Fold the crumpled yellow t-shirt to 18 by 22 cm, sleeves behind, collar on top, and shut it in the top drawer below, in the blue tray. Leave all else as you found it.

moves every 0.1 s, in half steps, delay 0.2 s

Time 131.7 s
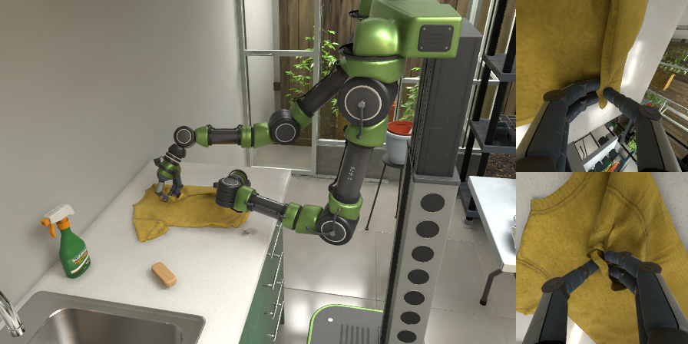C530 R410704571483599504565508576011t500485645i512514646m488513646e517646585 L479704569514579560510439578008t500513644i512488646m488488645e548675486

R500478496t500498500i500503500m500503500 L500488485t500502500i500497500m500497500
R502472495 L497482479
R502468495t500498500i500503500m500503500 L497480475t500502500i500498500m500498500
R506466495 L493478470
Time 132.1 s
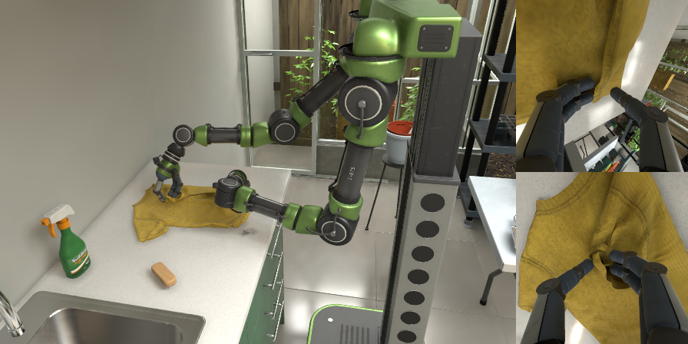C530 R409702570483599504565508576023t500479646i512519647m488519647e517646585 L479703567514579560510439578024t500521646i512480646m488480646e549675485

R509466496t500498500i500502500m500502500 L489476466498500501500t500503500i500497500m500498500
R518468496 L482472460488496503500t500502500m500498500
R525470497t500498500i500502500m500502500 L476472452478494505500t500503500i500497500m500497500
R534470498 L468470444473492508500i500498500
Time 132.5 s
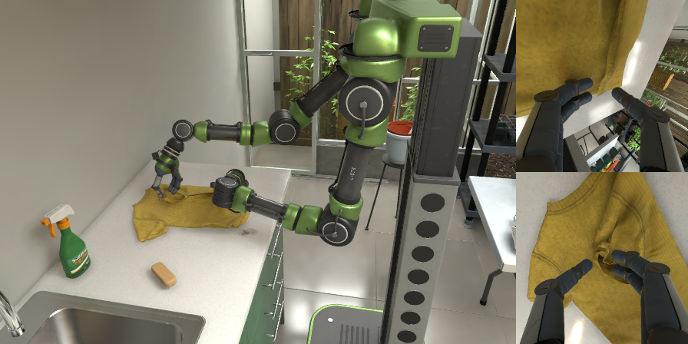C530 R410697569483598504565508576028t500477646i512522647m488522647e517646584 L477700562514579560510439578028t500523646i512478647m488478646e548675485

R539470500t500498500i500502500m500502500 L464468440468492508500t500503500i500497500m500497500
R542472501 L460468437468492508500
R542472501t500498500i500502500m500502500 L460468437467492509500t500503500i500497500m500497500
R542472501 L459468435467492509500
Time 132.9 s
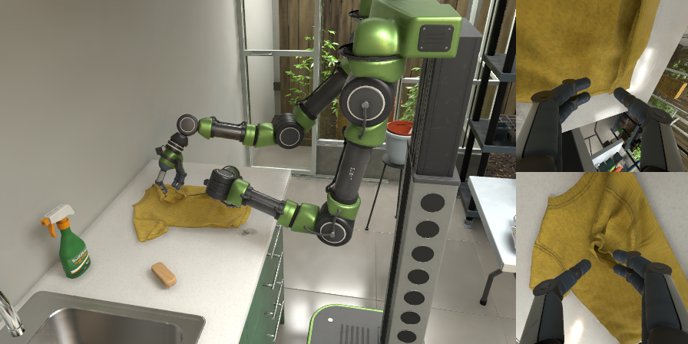C530 R415692568483598504565508576032t500475646i512524647m488524647e521650584 L472695553509587549509451587034t500526646i512475647m488475646e546675485

R539474500 L462468440468494508500m500498500
R529480500 L474478457478496505500
hold
hold
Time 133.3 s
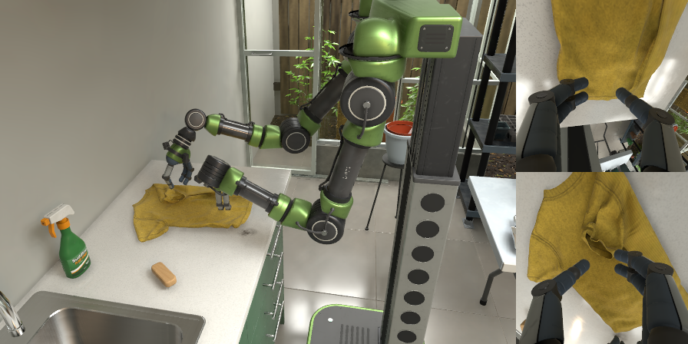C530 R421687568483598504565508576035t500473646i512526647m488526647e526655584 L464690541502595531506469595039t500529646i512473647m488473646e540674486

hold
L503498501
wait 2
R528498494501494497500 L477500479496494500500i500499500m500499500
R554498489500488496500 L452500458491488500500t500501500i500498500
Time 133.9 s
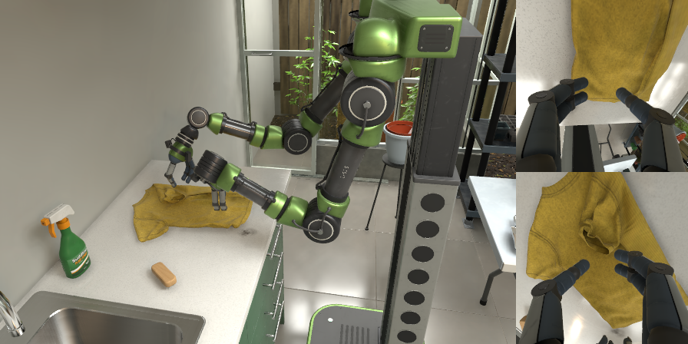C530 R423686568483599504565508576035t500473646i512526647m488526647e527656584 L462689538501596527506473596040t500529646i512472647m488472646e538673486

R574500484502484495500 L434502442487484500500
R578500484502482495500 L432502437487482500500t500502500m500499500
R578500482501482493500 L430502437485482500500m500499500
R578498482501482493500 L431502439486482502500i500499500m500498500
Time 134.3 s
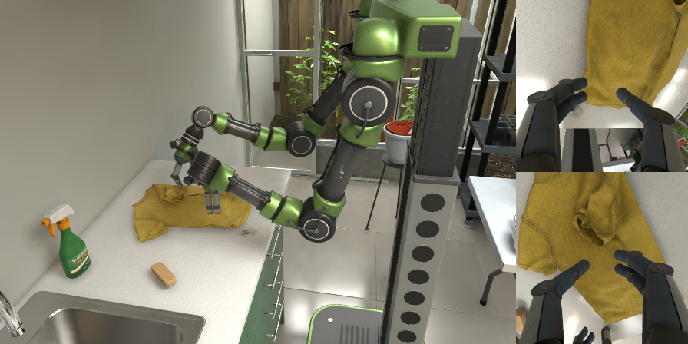C530 R430686567485599504561506579035t500473646i512526647m488526647e532659584 L455689533500597523501477597042t500530646i512471647m488471646e533672486

R575500477501482493500 L427502445486482502500
R574502469501480493500 L426504453487482501500
R566508452500478491500 L418504465488480499500
R561512437500478491500 L413508478488480499500
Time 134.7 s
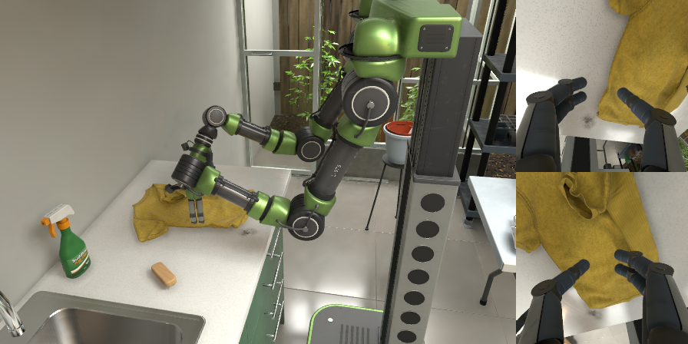C530 R443686563488599503552504585035t500473646i512526647m488526647e539664583 L443690522498599514490486598044t500531646i512470647m488470647e525669485

R555516422499476492500 L406510492490478498500
R551520413498476490500 L404510502492478497500
R550520407498476490500 L402510507493478499500
R548520408500476489500 L402512507493478499500
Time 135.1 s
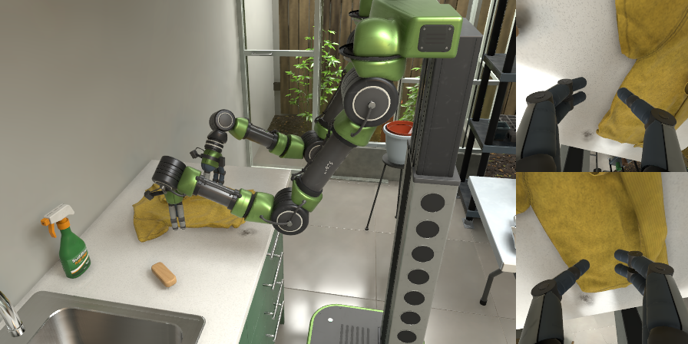C530 R454688553492600502540501592035t500473646i512526647m488526647e544666581 L427691517498600507478492597044t500531646i512470647m488470647e514664486

R546522413500476491500 L409514508493476499500
R540524425499478492500 L420516508493478499500
R532530444498484495500 L442522507494484501500
R520536462 L462528504
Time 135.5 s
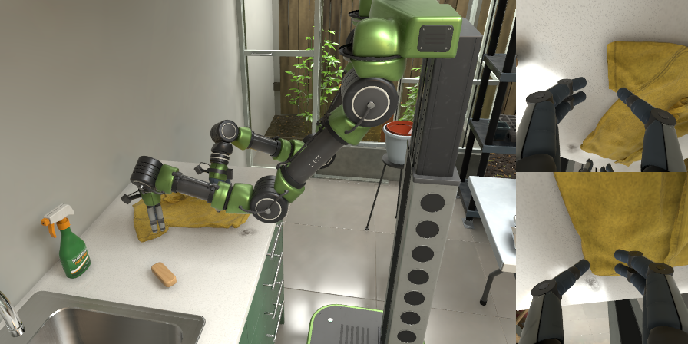C530 R462692537498600501526499596035t500473646i512526647m488526647e546666576 L410694518500600503465497593044t500531646i512470647m488469647e501654489

R513542481 L482534504
R508544494 L495534502
R504532500 L501524502
L503512501500500500500
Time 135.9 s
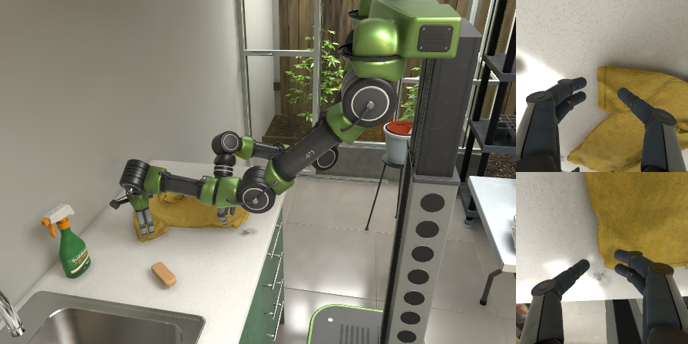C530 R466698528501600500519500598035t500473646i512526647m488526647e547667573 L401699519500600500458500591044t500531646i512470647m488469647e494648490

hold
hold
hold
hold
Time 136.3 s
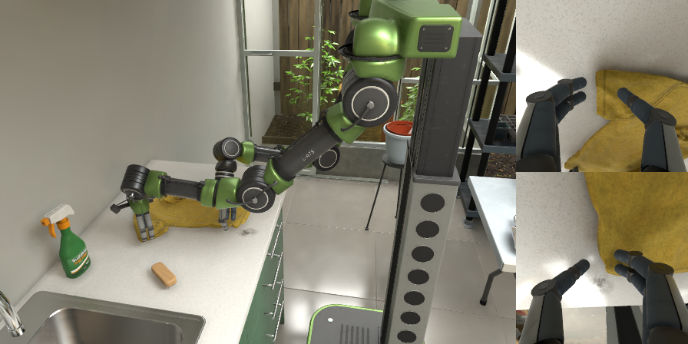C530 R466702528500600500520500598035t500473646i512526647m488526647e549667574 L401702519500600500458500591044t500531646i512470647m488469647e494648490

hold
hold
L503496503
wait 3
R500508500 L507508492
R499518498 L510516484
R501520497 L510520484
R501516497 L506516493
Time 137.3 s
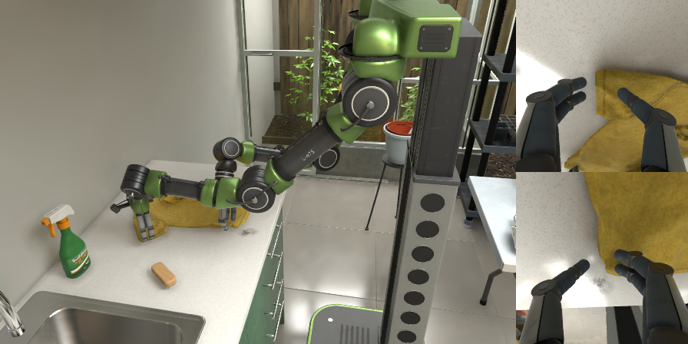C530 R466703528500600500520500598035t500473646i512526647m488526647e549667574 L401702519500600500458500591044t500531646i512470647m488469647e494649490

R502514499 L504514498
R503512501t500501500i500499500m500499500 L503512501t500499500i500501500
R503508503i500498500m500498500 L502506504t500496499i500503500m500503500
R502504505t500503500i500497500m500497500 L502502505t500496500i500504500
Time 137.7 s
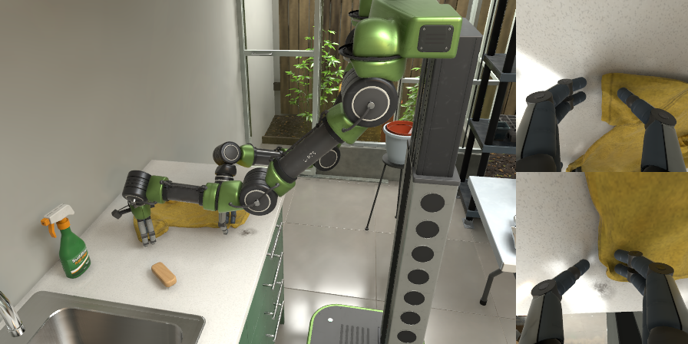C530 R466706527500600500520500598035t500473646i512526647m488526647e549667574 L402706517500600500458500591044t500531646i512470647m488469647e495650489

R502504505t500506498i500496499m500496499 L501500506t500495499i500504499m500504499
R502504505t500504500i500497500m500497500 L501500506t500487497i500510498m500510498
Rt500505499i500496499m500497500 L500500504t500499500i500501500m500501500
R502502505t500510497i500492498m500493499 L500498504t500492498i500507499m500506499
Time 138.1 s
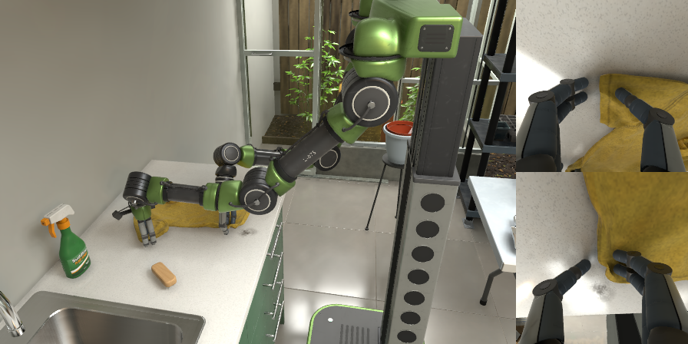C530 R466707528500600500520500598030t500476645i512523647m488523646e549668574 L402707517500600500458500591038t500527645i512473647m488472646e495649489

Rt500500501i500499500m500500501 L498498505t500501502i500501501m500501501
R504502505t500506498i500495499m500496499 L499498507t500498500i500503500m500502500
R504500505t500498502i500500502m500500502 Lt500488496i500510497m500510498
R503502507t500505499i500497500m500497500 L501498506t500476489i500519493m500519493
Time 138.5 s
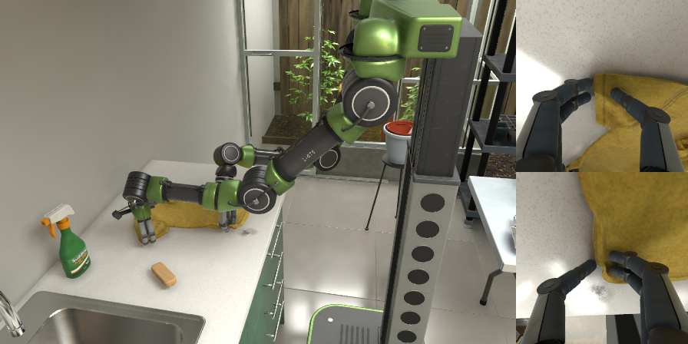C530 R466707529501600500520500598017t500484644i512518645m488518645e549668574 L401707518500600500458500591024t500520644i512479646m488478645e495649490

Rt500515494i500489497m500489497 Lt500473486i500522491m500523491
R503502507t500527486i500480491m500480492 L501498506t500480490i500518493m500518493
Rt500525486i500479491m500480492 L501498506t500488495i500512496m500513496
R504498505t500517491m500484494 L501498506i500512496
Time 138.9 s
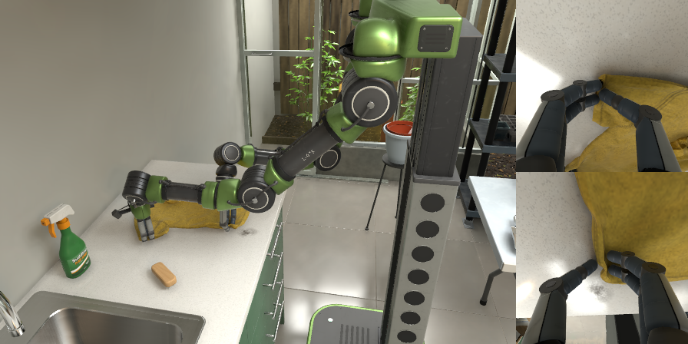C530 R466707529500600500520500598009t500488643i512514645m488514645e550668575 L401707519500600500458500591000t500503637i512493641m488491642e494648490

R504498505t500515492i500485494m500486495 L500498504t500487494i500513495m500514495
L500498504
Rt500514492i500486494m500488494 Lt500489495i500511495m500512495
Rt500512494i500487495m500489495 Lt500491496i500509496m500510496
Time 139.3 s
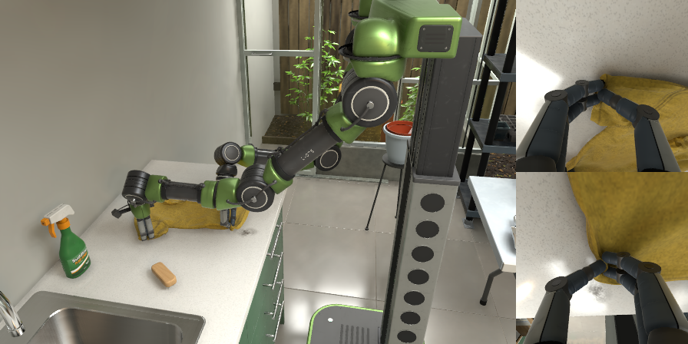C530 R466707530500600500520500598000t500497640i512509644m488507643e550668575 L400707520500600500458500591000t500503639i512494643m488492643e494648491

Rt500511495i500489496m500491496 Lt500493498i500508497m500508497
Rt500510496i500490496m500492497 Lt500495499i500506498m500507498
Rt500509496i500491496 Lt500497499i500505498m500506498
Rt500507497i500492497m500493497 Lt500499501i500504499m500505499
R502500504t500506498i500493498m500495498 Lt500501502i500502500m500503500
Lt500502502m500502500
Rt500514492i500485493m500487494 Lt500492496i500510496m500510495
R503500501t500521487i500480490m500481491 Lt500481489i500518491m500519491
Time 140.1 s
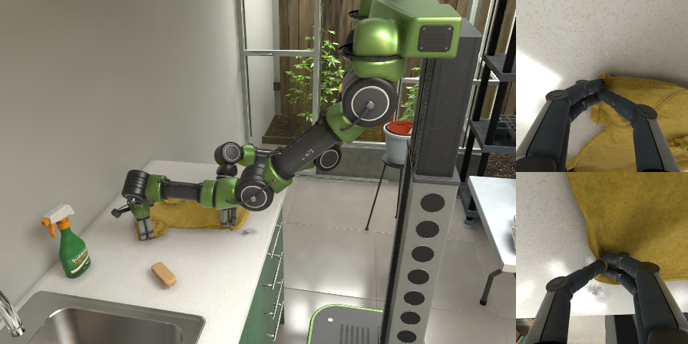C530 R466707530500600500520500598000t500496641i512509645m488508644e550668575 L400707520500600500458500591000t500503641i512493645m488491645e493647491

Rm500481490 Lt500478486i500521489m500521489
Ri500480490
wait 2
R503494503496500502500 L505482506501502502500
R504488505493498503500 L505468511500506504500
R504484509490498502500 L507458516500508504500
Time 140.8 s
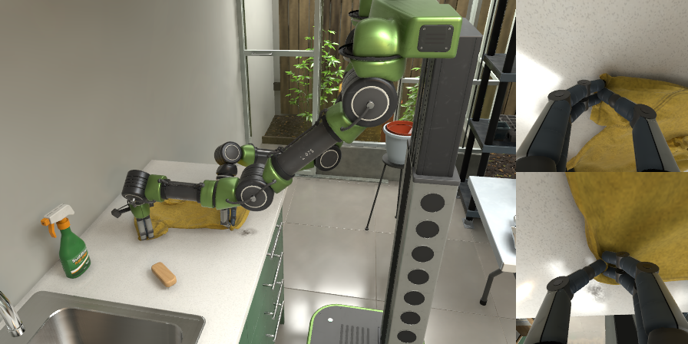C530 R466707530500600500520500598000t500497641i512508645m488507644e550668575 L400707520500600500458500591000t500502641i512495645m488493645e493647491

R504482509490498502500 L507456521500508504500
R505482511490500502500 L510456526500508504500
R506482513488500503500 L509456529500508504500
R506482513488498503500 L508458532500508504500
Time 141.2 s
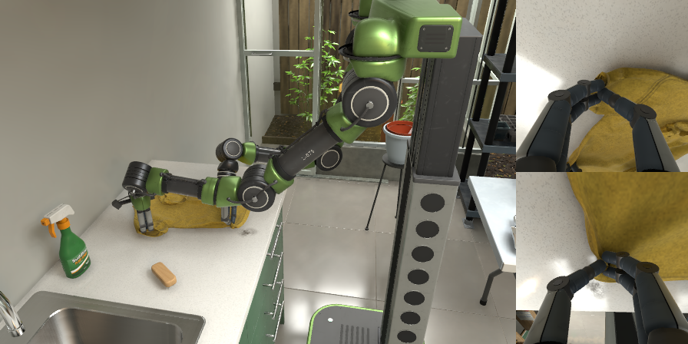C530 R467705531499600495518506598000t500497641i512508645m488507644e551669577 L401700523497600500462499593000t500502641i512495644m488493645e494648492

R507482515488498503500 L508458536500506504500
R507484516490498502500 L509460540500506504500
R507484516490500502500 L510462542500508504500
R508486518490500502500 L511464543500508504500
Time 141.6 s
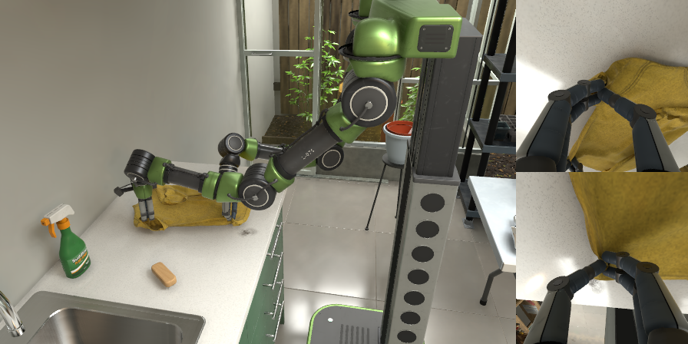C530 R467702534497599488518513598000t500497641i512508645m488507644e553670579 L402693529494600500466498594000t500502641i512495644m488493645e495649494

R508488518488498503500 L511468548500508504500
R509488520488498503500 L512470550502508504500
R508488518490498502500 L512474550502508504500
R506492513 L509482535
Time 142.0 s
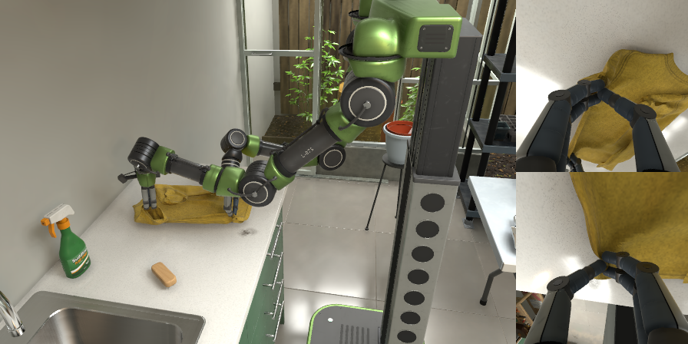C530 R468700536495598481517519597000t500497641i512508645m488507644e556671581 L403687536492600501471497596000t500502641i512495644m488493645e496648497

R503496507496500502500
hold
hold
hold
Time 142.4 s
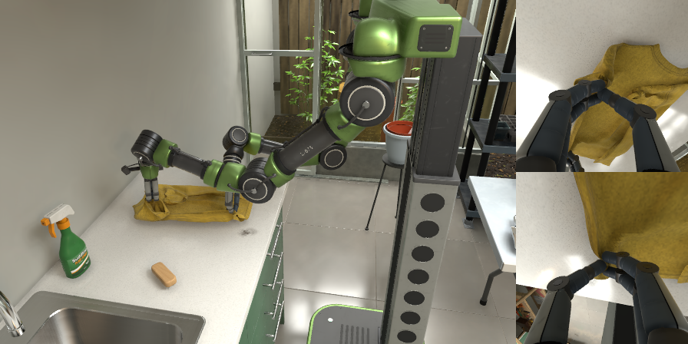C530 R469698538494597477516523596000t500497641i512508645m488507644e557671582 L404685542491600501474496596000t500502641i512496644m488493645e496648500

hold
hold
R503500501
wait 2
R505498506496500502500 L506492519499502503500
R507494515493498503500 L508488538499504503500
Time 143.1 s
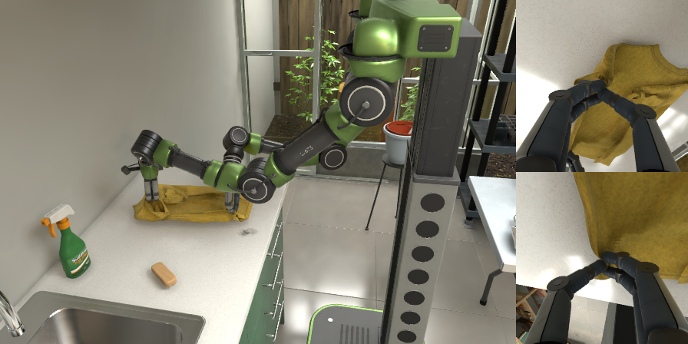C530 R469699539494597477516523596000t500497641i512508645m488507644e557672582 L404685542491600502474496596000t500502641i512496644m488493645e496648500

R509492520490498502500 L513484553500508504500
R510492522490498502500 L512486556500508504500
R509496524490500502500 L513490558500508504500
R510496522488500503500 L512494556500508504500
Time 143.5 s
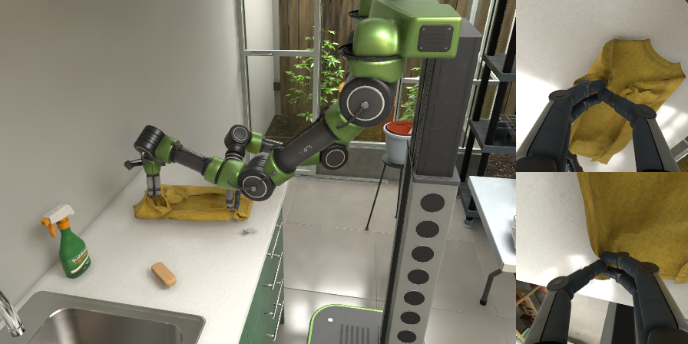C530 R470698541493596473515527595000t500497641i512508645m488507644e559672584 L405683548489599502477496597000t500502641i512496644m488493645e496647502

R508498523488500503500 L512498556500508504500
R509500520490498502500 L511502554501508506500
R509502520490498502500 L513506553501508506500
R509502520490498502500 L512508551500506504500
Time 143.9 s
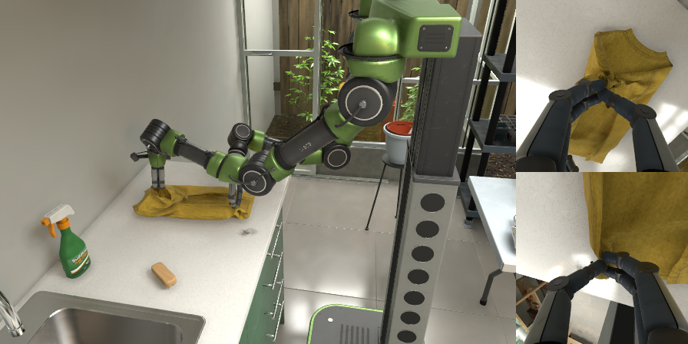C530 R471697545492594467514534593000t500497641i512508645m488507644e562673585 L407683558486599502481495598000t500502641i512496644m488493645e496646506

R509504520490498502500 L512512551500506504500
R508504518488498503500 L512516550500508504500
R507506516488500503500 L511518548502508505500
R507508516488500503500 L511522543502508505500
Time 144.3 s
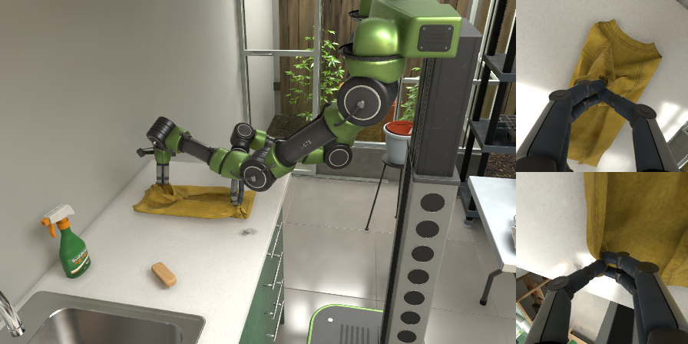C530 R472698548491592461513540591000t500497641i512509645m488507644e564674587 L409684567484599502486495599000t500502641i512496644m488493645e497645511

R507510516490498502500 L509524540500508504500
R507510515490498502500 L510528537500508504500
R506510513491498504500 L509528533500508504500
R505510511491500504500 L508532532501508506500
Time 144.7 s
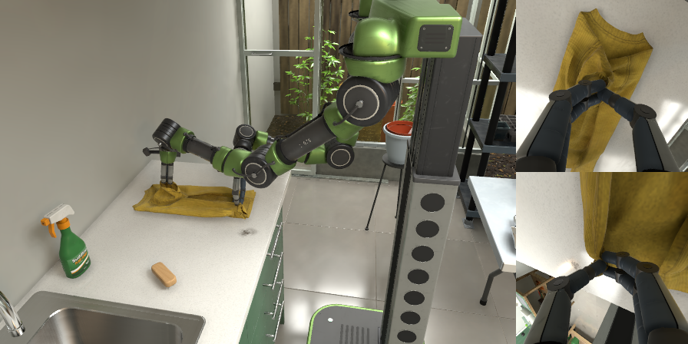C530 R473700551490589455511546588000t500497641i512509645m488507644e566674588 L410689575481598504491495599000t500502641i512496644m488493645e498645514

R505512511490500502500 L507534525501508506500
R504514509488500503500 L507536521500508504500m500520489
R503514507488498503500 L506536517502506504500
R504514505490498502500 L505536515502506504500
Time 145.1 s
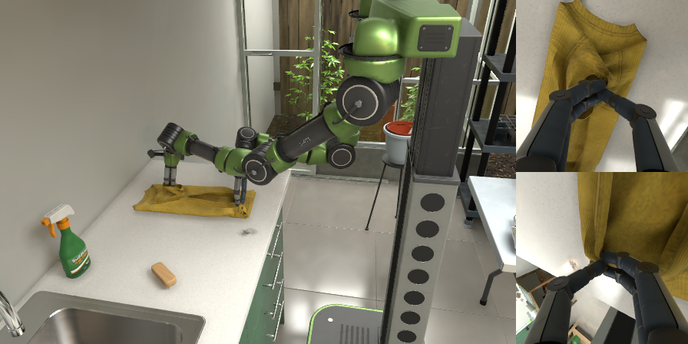C530 R474702553488585449510552585000t500497641i512509645m488507644e568674589 L411695581478597505496494600000t500502641i512496644m488493645e499644516

R503508503 L504524509502504504500m500520490
R503504501496500502500 L503512503
hold
hold
